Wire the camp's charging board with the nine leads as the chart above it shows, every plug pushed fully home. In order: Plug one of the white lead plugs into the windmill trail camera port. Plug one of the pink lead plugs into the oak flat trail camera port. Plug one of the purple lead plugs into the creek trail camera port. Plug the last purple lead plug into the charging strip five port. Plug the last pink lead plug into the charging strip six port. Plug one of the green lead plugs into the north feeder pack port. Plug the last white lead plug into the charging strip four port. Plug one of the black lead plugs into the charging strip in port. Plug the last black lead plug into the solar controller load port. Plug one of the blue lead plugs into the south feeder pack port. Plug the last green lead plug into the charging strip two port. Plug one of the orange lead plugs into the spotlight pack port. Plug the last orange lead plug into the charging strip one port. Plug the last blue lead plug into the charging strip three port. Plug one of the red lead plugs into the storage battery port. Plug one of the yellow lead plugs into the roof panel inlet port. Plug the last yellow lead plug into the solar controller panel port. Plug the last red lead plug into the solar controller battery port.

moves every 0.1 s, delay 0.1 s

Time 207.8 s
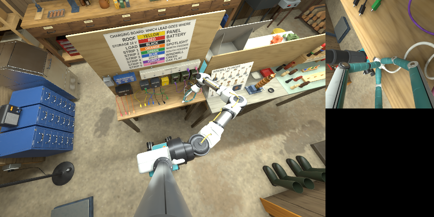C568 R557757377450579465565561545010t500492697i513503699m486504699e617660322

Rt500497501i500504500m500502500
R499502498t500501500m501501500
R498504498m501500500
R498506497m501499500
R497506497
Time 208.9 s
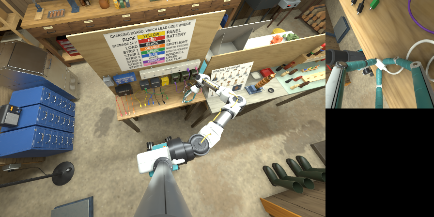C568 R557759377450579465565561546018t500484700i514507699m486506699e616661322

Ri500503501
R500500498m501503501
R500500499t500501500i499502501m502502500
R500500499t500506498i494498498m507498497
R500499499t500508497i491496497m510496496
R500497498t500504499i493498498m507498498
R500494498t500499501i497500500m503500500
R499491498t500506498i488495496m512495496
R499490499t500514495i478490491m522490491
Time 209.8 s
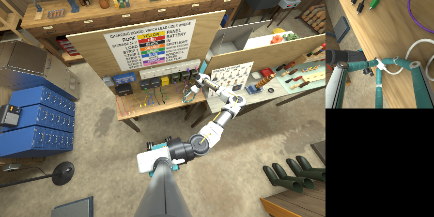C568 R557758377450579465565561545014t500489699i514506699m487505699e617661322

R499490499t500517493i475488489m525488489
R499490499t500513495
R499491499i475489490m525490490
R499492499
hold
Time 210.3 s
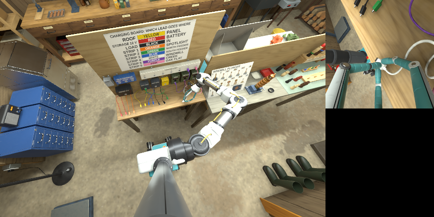C568 R557755377450579465565561545005t500499695i512503698m488502698e617660321

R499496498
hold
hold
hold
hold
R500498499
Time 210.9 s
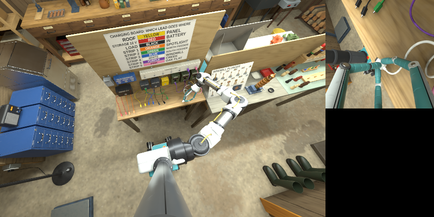C568 R557754377450579465565561545004t500499695i512503699m488501699e617660321

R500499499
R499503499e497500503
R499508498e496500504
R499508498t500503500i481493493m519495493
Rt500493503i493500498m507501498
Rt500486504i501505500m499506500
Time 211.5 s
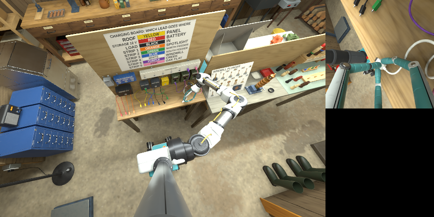C568 R557757377450579465565561545006t500497696i513503699m488502699e617659322

Rt500485504i502506500m498507500
Rm498507500
R499499499t500497501i500503500
R500502500m500501500
R501505500t500501500m500499500
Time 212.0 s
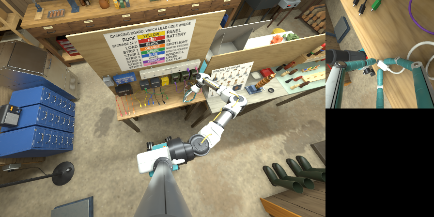C568 R557757377450579465565561545022t500483700i515509699m485510699e617659322

R501506500
R500504499i500500501
hold
R499501498
Rt500502500i499500501m502500501
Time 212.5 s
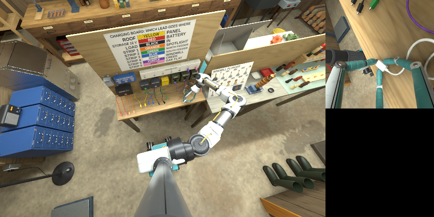C568 R558759378450579465565561546020t500484700i514508699m485508699e616660323

Rt500504499i496498499m504499499
R499500498t500510497i489494496m511495496
R499498498t500499500i499501500m502501500
R499495498t500498501m500502501
R499492498t500504499i491497497m508497498
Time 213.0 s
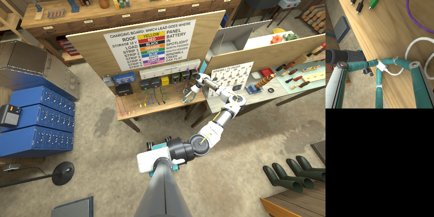C568 R557759378450579465565561545015t500488699i513506699m486506699e616660322

R499490499t500514495i481490492m518491493
R499489499t500519493i475486489m525486489
R499489499i475488489
R499491498
R499493498m525489490
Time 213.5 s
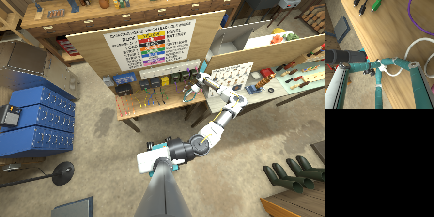C568 R557755378450579465565561545007t500496696i511504698m487504699e617659322

R499495499
R499496499
Rm525489489
hold
hold
hold
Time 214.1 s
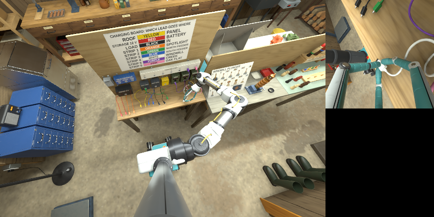C568 R557754378450579465565561545007t500496696i511504698m487504699e617659321

hold
R501503500
R503508500i476489490
R502508500t500505498i482492493m519493493
Rt500496502i493499498m508499498
Rt500489503i501503500m500503500
Rt500488503i502504500m499504500
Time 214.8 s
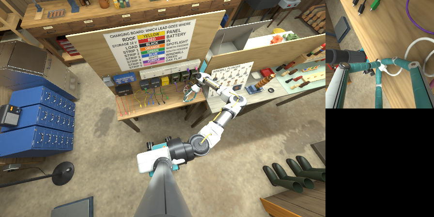C568 R558757378450579465565561545008t500495696i512504699m487504699e616660322

Rt500489503i501504501m500504500
R500499499t500497501i500503501
R501502500m501501500
R502505501
R503505501t500501500m500499500
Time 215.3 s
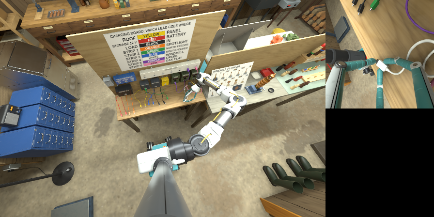C568 R558757378450579465565561545021t500483700i515509700m486509700e616660322

R503504501i499500499
hold
Rm501500500
R500500499i499502500
hold
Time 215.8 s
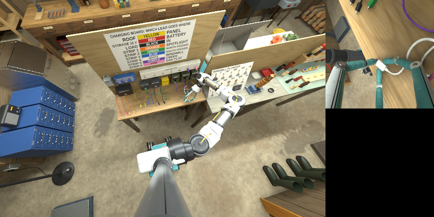C568 R560759379450579465565561545019t500484700i514507699m486506699e616661323

hold
Rt500499499i500504500m499503500
R500499499i501504500m499504500
R502498500t500499500
R503498502i501504501m499504501
R503499502i501504501
Rm498503501
hold
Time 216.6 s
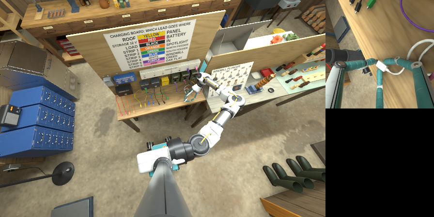C568 R561758380450579465565561545022t500483700i515509699m485508699e615661323

Ri501503501
hold
hold
Ri502503501
R500500499499497500500m499504501
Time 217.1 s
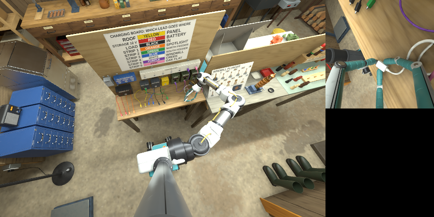C568 R561758380450579465565561545022t500483700i515509699m485508699e615661323

R501501501498490501500
R501501501498487502500t500501499i500501500m500501500
Rt500506498i493496498m507496498
Rt500513496i485492495m515492495
Rt500518494i477488491m523488491
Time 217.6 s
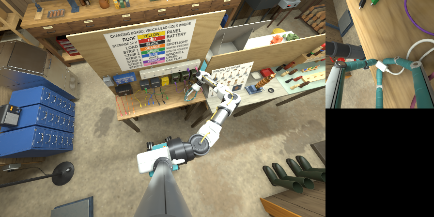C568 R562759380453577458558563551014t500488698i513506699m487506699e611663327

Rt500516494i477488490m523488490
Rt500512496
R499498499t500509497i480491492m520491492
R499496499t500508498i481492493m519492493
R499493499t500511497i478490491m522490491
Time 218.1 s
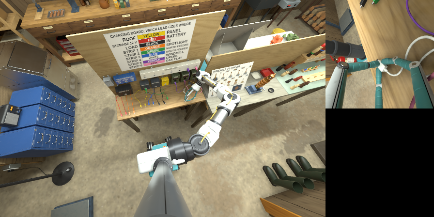C568 R561759380453577458558563551009t500493696i512504698m488504698e610663328

R499490499t500511496i477489490m523489490
R499489499t500512496i476489490m524489490
R499489499i475491490m525491490
R499490498m525491490
R499492498t500507498i476491491
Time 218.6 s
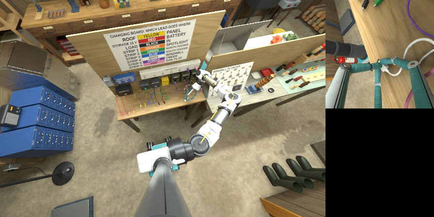C568 R561756380453577458558563551003t500502694i510500697m489500698e611662327

R499493498i476494491m525492490
Rt500503499i477499492
Rt500501501i484501495m522491491
Rt500501501i485501495
Rt500487508i503511506m501503502
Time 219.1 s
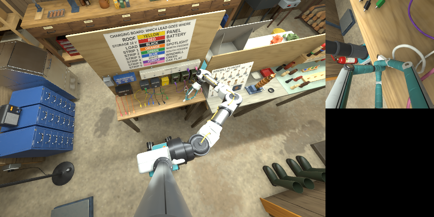C568 R561754380453577458558563551003t500510691i499491693m495499697e612661327

Rt500489508i502510506m502502502
Ri501509505m504501501
Rt500493506i497508503m507499500
R499498498t500491504i499508501m506500498
R499497498500499500500t500499501i489503497m515495494
Rt500507497i479497492m525489488
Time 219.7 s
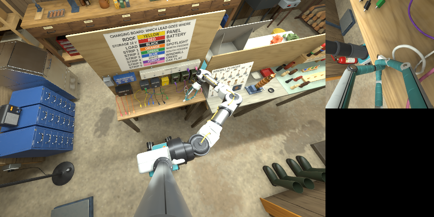C568 R561754380453577458558563552003t500509696i501492698m494501701e612661327

Rt500511495i474494488m530486484
R499498499m529486485
Ri483499492
Rt500498501i490502496m516492491
Rt500476509i516518509m490506504
hold
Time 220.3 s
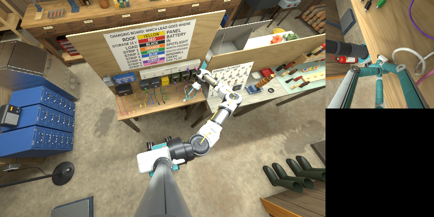C568 R561754380453577457557563552022t500521690i487484690m508495695e611661327

Ri514517509
Rt500482508i510516507m495505502
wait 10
R500496497t500482508i512512507
R502493495t500477508i516515507m491508503
R503490494t500471508i522518507m485512503
R504489494t500472506i522521506m484514502
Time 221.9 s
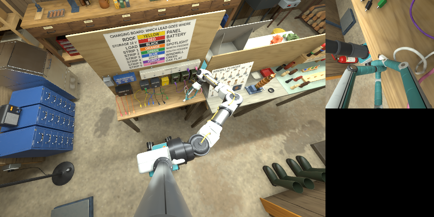C568 R562753379453577457557563552004t500507695i502489697m494497700e612661326

R502492495t500478503i511513501m493510499
Ri503509500
hold
hold
R499498498
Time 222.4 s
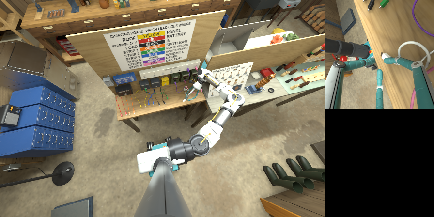C568 R563751378453577457557563552025t500481699i516509700m484509699e614660325

hold
hold
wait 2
R500498498
hold
hold
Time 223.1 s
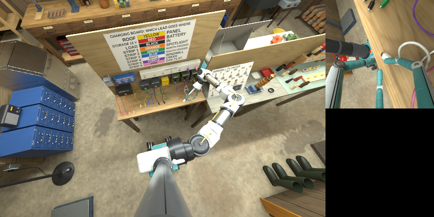C568 R563751378453577457557563552025t500481699i516510700m484509699e614660325

hold
R499493496503498499500t500497500i503501500m497502500
R499487493507495498500i503502500
R498478489515488497500
R497473485522480496500
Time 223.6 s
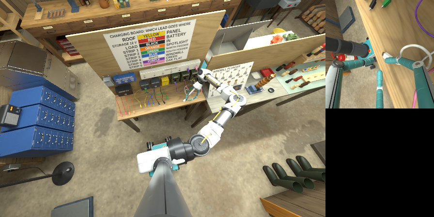C568 R563748377457581460556559559031t500478699i519511700m481511699e617658321

R493470484530468496500
R489471484534458496500
R485476487536449495500
R481481490536442494500
R480486492533437492500e508495489
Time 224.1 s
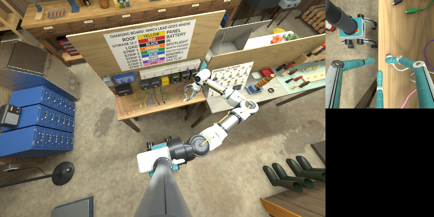C568 R561740374476595480519525595032t500478699i519512700m481511699e625654311

R480489493529434490500
R483492494524433489500
R487495495520431490500
R492498496515430492500
R496500497511428493500
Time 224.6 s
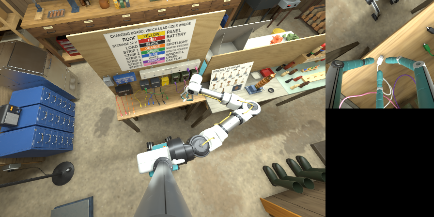C568 R556737374497600507427493568032t500478699i519512700m481511699e627654308

R499502497508428493500
R500503497507427492500e507499490
R500503497507427492500
R501503498507427491500
R501504498507427490500
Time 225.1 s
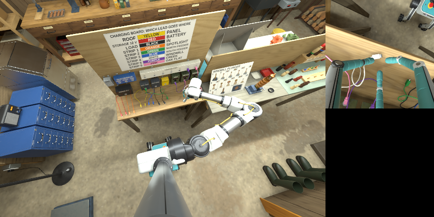C568 R556738374496599514403500474032t500478699i519512700m481511699e629654305

R501504498507427489500
R501505498508428489500
R502506498508430489500
R503509499509432489500
R503512500509434490500
